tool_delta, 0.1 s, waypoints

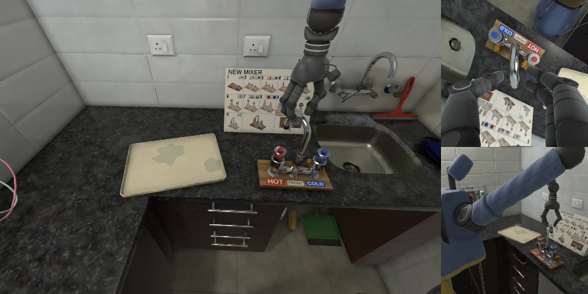R 261 350 524, 5 100 -7, -92 2 -38, 42, tips 0 -33 176, 15 32 178, -15 32 178. Base. Head -6 44. Camera 618, 0 70 72, 100 0 0

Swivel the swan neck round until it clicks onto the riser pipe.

R500500507500499500501t500500500i500500500m500500500 B500500500 E505501
